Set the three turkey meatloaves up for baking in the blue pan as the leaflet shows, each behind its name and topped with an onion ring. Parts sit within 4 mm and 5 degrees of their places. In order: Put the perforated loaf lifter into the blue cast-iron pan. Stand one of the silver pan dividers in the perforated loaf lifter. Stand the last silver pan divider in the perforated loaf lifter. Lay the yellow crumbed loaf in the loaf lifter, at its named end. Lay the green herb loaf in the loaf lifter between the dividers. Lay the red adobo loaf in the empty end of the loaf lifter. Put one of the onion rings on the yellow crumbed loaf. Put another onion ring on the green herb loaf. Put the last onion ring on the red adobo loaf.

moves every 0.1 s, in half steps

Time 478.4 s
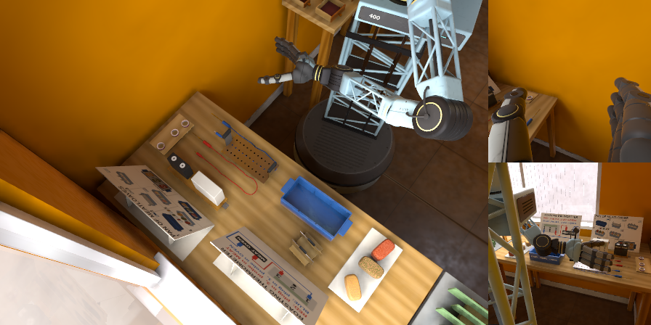C567 R508804489409512540540499592152t500408676i530590678m500590678r470590678e620731379

hold
B504500500
B514500500
B528500500
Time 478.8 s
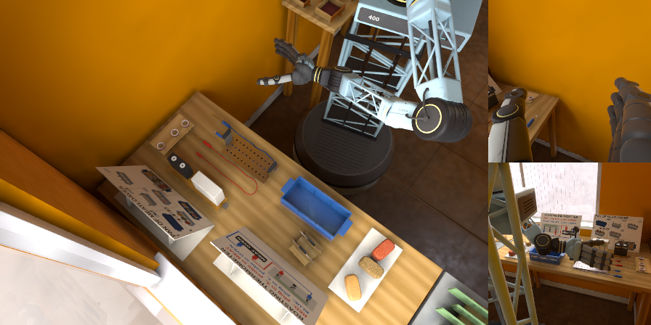C567 R506804486409512540540500592152t500408676i530590678m500590678r470590678e619732377

B541500500
B551500500
B557500499
B560500499
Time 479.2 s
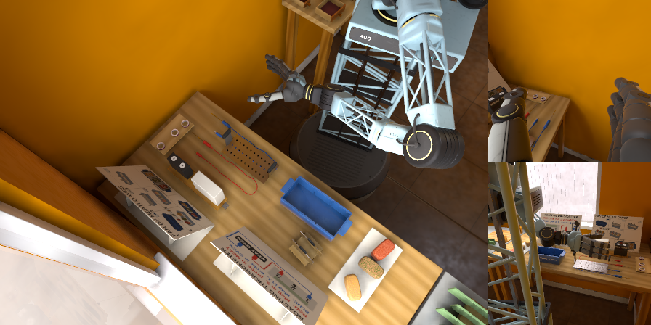C567 R496804465409512540540499592152t500408676i530590678m500590678r470590678e610732358

B561500499
B557500500
B550500500
B540500500
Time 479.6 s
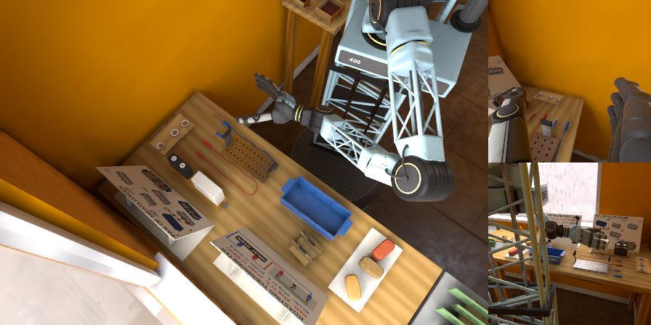C567 R486804444409512540540499591152t500408676i530590678m500590678r470590678e600731336

B527500500
B513500500
hold
hold
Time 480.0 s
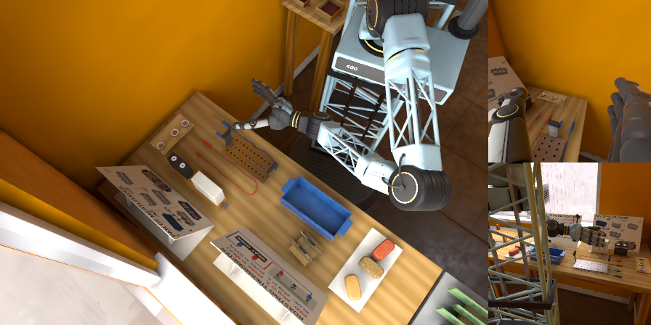C567 R484804440409512540541499591152t500408676i530590678m500590678r470590678e596731329

hold
hold
Ri500501499r500501499
Ri500509496r500509496
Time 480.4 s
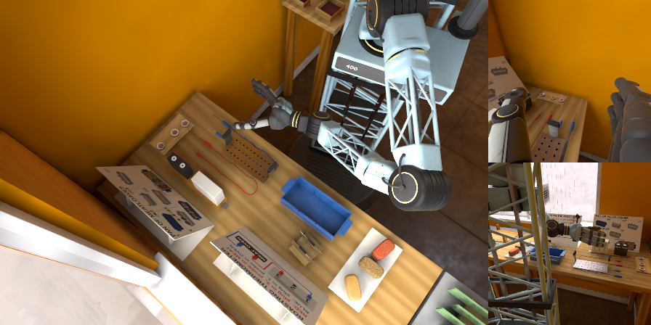C567 R484804440409512540540499591152t500408676i530591678m500590678r470591678e596731329

Ri500517491r500517491
Ri500526485r500526485
Ri500521487r500521487
Ri500515490r500515490
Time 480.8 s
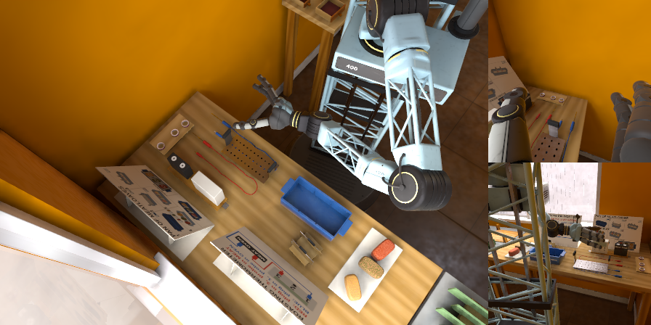C567 R484804440409512540540499591152t500407676i530617663m500590678r470617663e597731329

Ri500510492r500510492
hold
hold
R488500500500496490500t500503500m500498500
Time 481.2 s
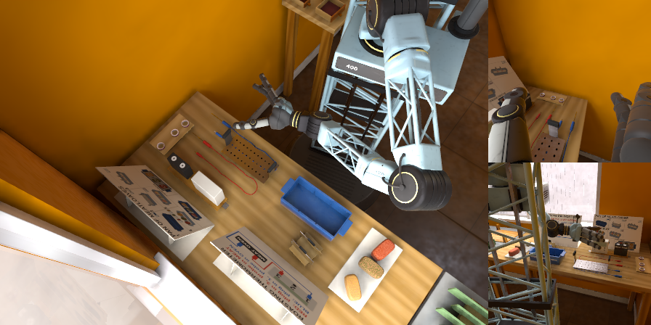C567 R484804440409512540540499592152t500407676i530622659m500590678r470622659e597731329

R476498500502492480500t500506500m500494500
R472496502502490474500t500509500m500491500e420448493
R472498502502486470500t500510500m500490500e382424494
R472498504500486466500t500510499m500490499
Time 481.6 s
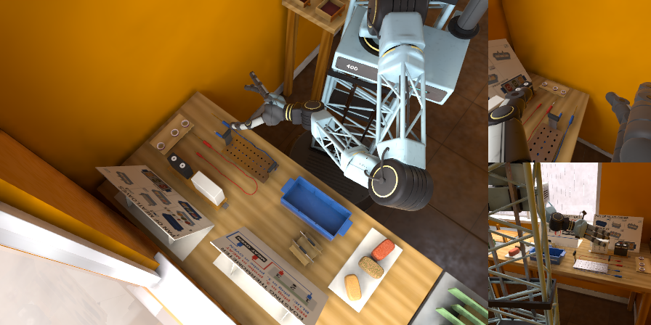C567 R478804440410530533531490595137t500418676i530622659m500579679r470622659e581722328

R472498504500484466500t500508499m500490499
R476498502500482466500t500507500m500490500
R476498504500480466500t500506500m500490500
R480498504500484474500t500507500m500489500
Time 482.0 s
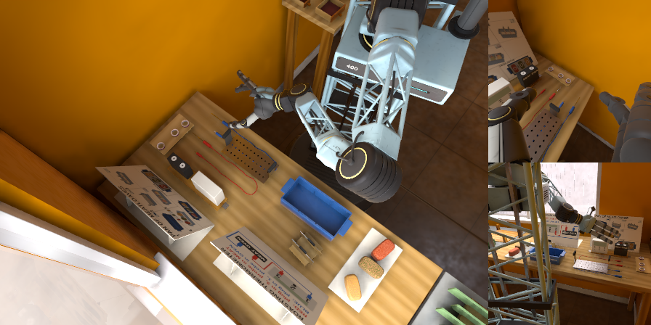C567 R473804440417551522516484597115t500427676i530622659m500566678r470622659e559707331

R488498504500492486500t500507500m500489500
R496498500498496492500t500508500m500489500
R498498498498496494500t500508500m500489500e470480512
R496500500500496496500t500509500m500488500
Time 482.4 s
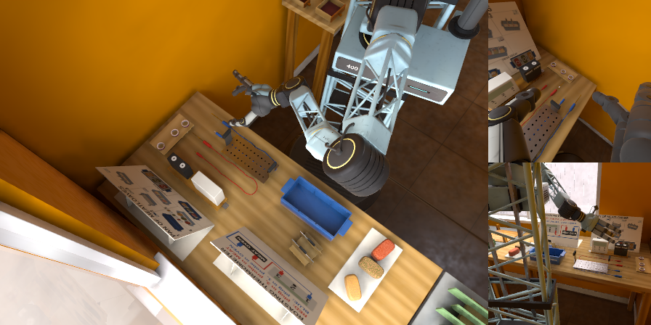C567 R472804440419556519512484598093t500435676i530622659m500552678r470622659e551701334

R494500502500498496500t500509499m500488500e478484510
R500504502500498494500t500509499m500488500e454464521
R502506504500498494500t500509500m500489500e426438535
R498506504500496494500t500509500m500489500e415432547
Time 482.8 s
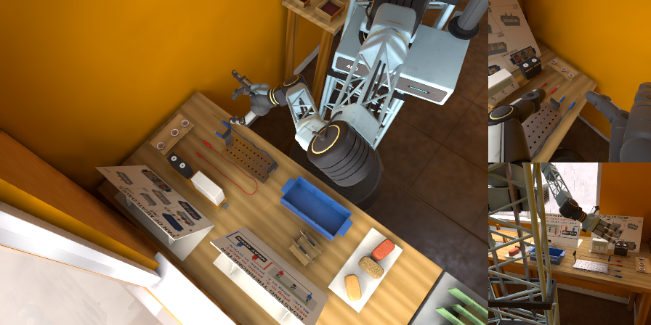C567 R472805441421559518510483598072t500444676i530622659m500540678r470622659e541694338

R496502502498496494500t500510500m500489500e415428553
R496496498498496496500t500511500m500495500e419426559
R492494498500496496500t500512500m500495500e421424567
R496500502500496494500t500512500m500497500e417428577
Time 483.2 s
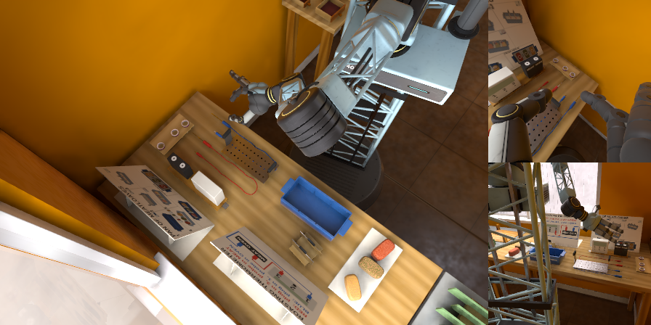C567 R470805441423561516506483598049t500457676i530622659m500530678r470622659e525678350

R502508504498498492500t500512500m500497500e413432589
R502508504498498492500t500504500e413434601
R498502500498496494500t500506499i500501499m500489497r500501499e419434607
R492494498498496496500t500502500i500502498m500499500r500502498e430434611
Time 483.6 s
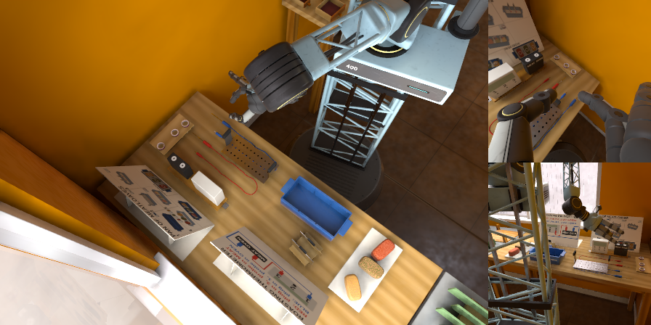C567 R471806441425565514504483598034t500466676i530622660m500523677r470622660e507664370

R488490500498496496500t500505500m500502501e438438615
R494498502498496494500t500502500m500502501e440448617
R502506502498496494500t500508498i500500499m500489496r500500499e440462621
R502508502498496494500t500502500i500504496m500502500r500504496e446468623
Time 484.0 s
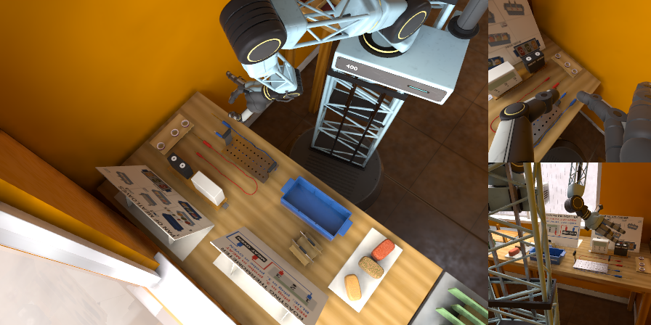C567 R470806441427567513502483598026t500471675i530619662m500520676r470619662e494654394

R496502500498496494500e456468625
R492494498498494496500i500505496r500505496e464466627
R490490500498494496500i500505496m500503501r500505496e472470628
R496500502498496494500i500504496r500504496e474482626
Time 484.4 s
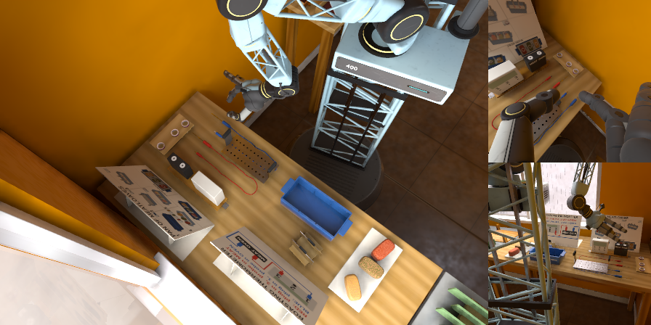C567 R468805441428569511498483598034t500470676i530623658m500527678r470623658e487647419

R500506502498496494500i500502498r500502498e476494626
R500506500498494494500i500502498r500502498e480498626
R498500500498494494500i500504496r500504496e488498626
R492494500e494498628
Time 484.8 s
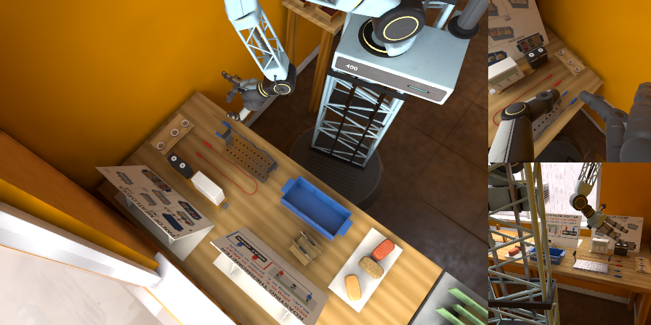C567 R467805441431572509495483598034t500470676i530622659m500528678r470622659e482646445

R492494500496496496500e502500608
R496500502496494496500e503500578
R498502500498494496500e505500560
R498502500498496494500e507500554
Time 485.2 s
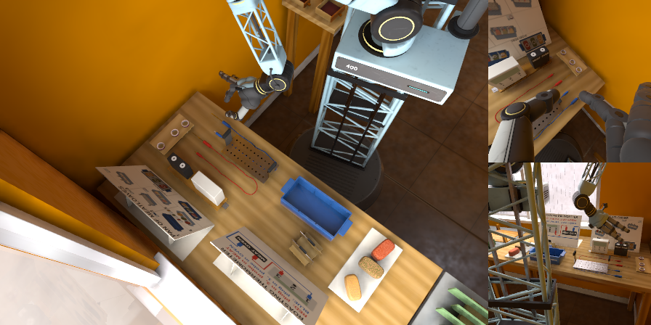C567 R466805441433574506492484598034t500470676i530622659m500528678r470622659e483646463

R496500500498496494500e509498552
R496498502498496496500e509498546
R496500500498496496500e509496536
R496500500498496496500e508494526
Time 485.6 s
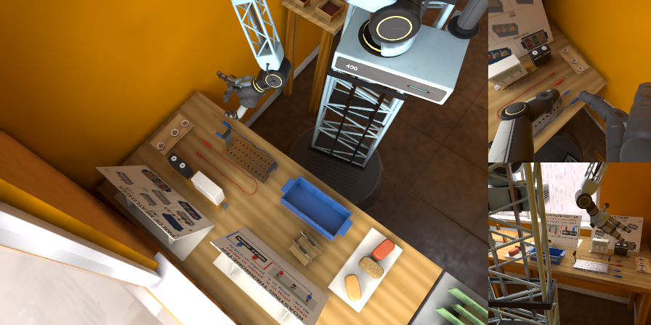C567 R465805441435576504489485598034t500470676i530622659m500528678r470622659e485645472

R496500500500496496500e508494520
R496500500500496496500e506492520
R496500500500496494500e508492520
R496500502498496496500
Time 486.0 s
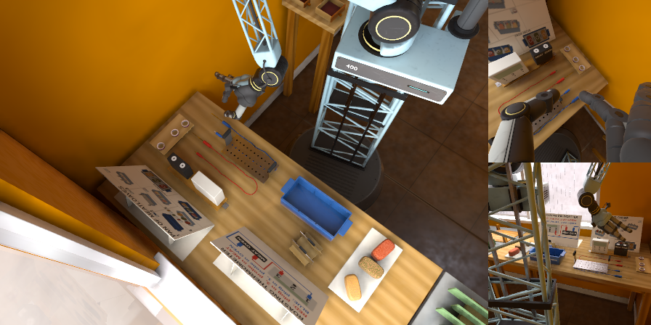C567 R464805441437578502486486598034t500470676i530622659m500528678r470622659e486643476

R498500502498496496500
R498498502500496496500e510490514
R496500500500496494500e510492516
R496500500500496494500e508492516
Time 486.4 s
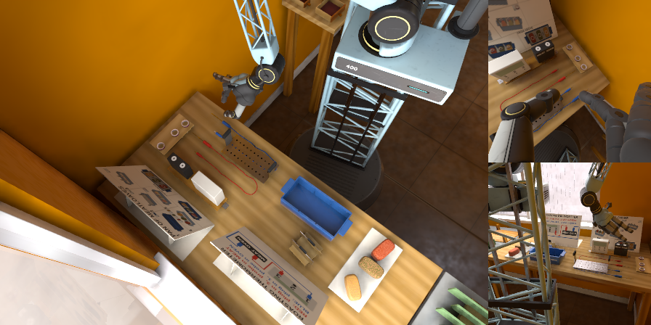C567 R464805441440580500482487597034t500470676i530622659m500528678r470622659e488642479

R492500502498494492500e512488524
R482502504496484482500e531478552
R474502506496474472500e543470567
R470500510494470468500e543470561
